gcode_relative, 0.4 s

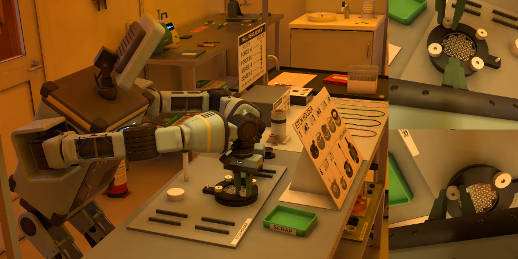R 613 -25 56, 0 -1 -100, -100 7 0, 23. L 572 78 55, 12 -82 -56, -99 -14 -1, 0. Base. Camera 1175 -1489 832, -42 84 -34, 90 43 -5

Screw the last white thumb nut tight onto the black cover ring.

T1 G91 G1 X0.2 Y0.1 Z0.9 A0.0 B-0.1 C-0.3 S35.4
